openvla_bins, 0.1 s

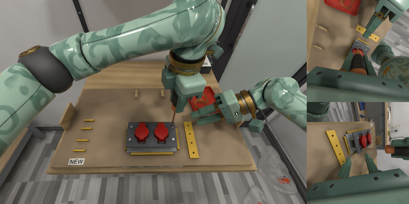R 144 54 453, -82 38 43, -57 -52 -64, 42. L 65 3 388, -1 64 77, 28 74 -61, 31. Base. Head 0 50. Camera 500, 0 -64 -77

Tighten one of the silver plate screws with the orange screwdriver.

128 128 128 128 128 128 97 128 126 125 129 122 122 0 128 128 128 128 128
